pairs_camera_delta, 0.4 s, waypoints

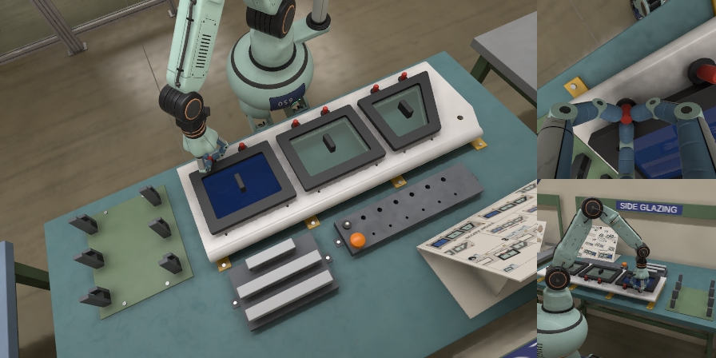R -168 -53 954, 11 47 88, 80 48 -36, 11, tips 0 -14 131, 12 7 131, -10 6 131. Base. Camera 866, -11 -46 -88

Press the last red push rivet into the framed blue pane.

position x=+0 y=-1 z=-2 rotation rx=+0.2 ry=+0.1 rz=-0.1 grip=-11 thumb thumb_x=+0 thumb_y=+9 thumb_z=-5 index index_x=-14 index_y=-8 index_z=-10 middle middle_x=+13 middle_y=-8 middle_z=-10 | base forward=+0 left=+0 turn_left=+0.0
